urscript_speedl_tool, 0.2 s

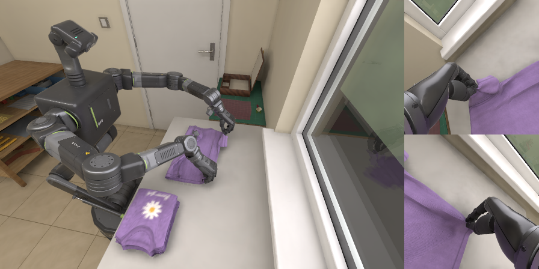R 28 708 512, -8 100 2, 97 8 -22, 0, tips 15 40 125, 22 50 126, 7 52 126, -13 47 121, -27 49 110. L 135 666 773, -6 100 2, -95 -6 30, 0, tips 13 -41 124, 22 -49 125, 4 -49 126, -12 -47 121, -28 -49 109. Base. Camera 749, 1 66 75, 100 -1 0

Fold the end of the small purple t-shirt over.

speedl(in_tool([0.002, 0.006, 0.003, -0.02, -0.01, -0.01]), a=5) # right
rq_move(254) # right
set_thumb([0.000, 0.000, 0.000]) # right
set_index([0.000, 0.000, 0.000]) # right
set_middle([0.000, 0.000, 0.000]) # right
set_ring([0.000, 0.000, 0.000]) # right
set_little([0.000, 0.000, 0.000]) # right
speedl(in_tool([0.000, -0.017, 0.017, 0.03, -0.02, 0.02]), a=5) # left
rq_move(253) # left
set_thumb([0.000, 0.000, 0.000]) # left
set_index([0.000, 0.000, 0.000]) # left
set_middle([0.000, 0.000, 0.000]) # left
set_ring([0.000, 0.000, 0.000]) # left
set_little([0.000, 0.000, 0.000]) # left
set_base([0.000, 0.000, 0.00])
